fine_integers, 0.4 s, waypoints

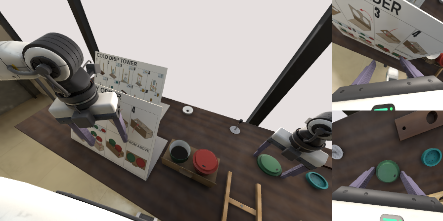R 452 -331 14, 0 -1 -100, -60 -80 0, 96. L 300 251 188, 0 0 -100, 39 -92 0, 89. Base. Camera 147 21 540, 66 18 -73, 27 -96 0
45157,-33098,1388,29742,-9977,71,9605,29952,25060,18815,-30763,-6241,-45,8878,0,0,0

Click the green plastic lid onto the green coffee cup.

45179,-33103,1425,29732,-9973,86,7305,29949,25067,18821,-30764,-6242,-44,8878,-2,-1,-1
